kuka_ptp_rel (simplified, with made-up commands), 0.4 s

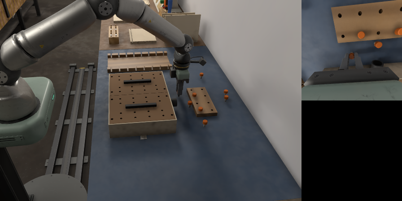R joints -10 57 5 71 -6 52 18, 671 143 793, 0 0 -100, -2 -100 0, 16. Torso joints 482. Base. Camera 402 -780 1458, 12 79 -60, 99 -14 1

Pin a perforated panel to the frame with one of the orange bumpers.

PTP_REL {A1 0.08, A2 -5.09, A3 0.21, A4 0.71, A5 0.42, A6 4.37, A7 -0.17}
GRIP(0.0)
